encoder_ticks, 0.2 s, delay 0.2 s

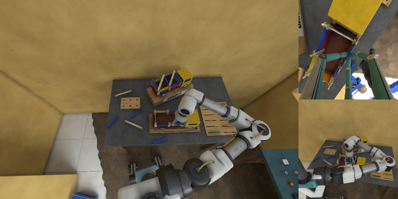R joints 77 80 -65 131 -88 98 64, 347 -292 934, 3 -1 -100, -97 25 -3, 1, tips 0 -8 199, 4 4 199, -5 4 199. Torso joints 302. Base. Camera 104 -27 1811, 48 -12 -87, -26 -97 0
2929,2957,1309,3533,1042,3162,2778,1,0,-8,199,4,4,199,-5,4,199,302,0,0,2048

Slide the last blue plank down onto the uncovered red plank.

2913,2963,1301,3541,1022,3141,2774,4,0,-10,199,5,4,199,-6,4,199,302,0,0,2048
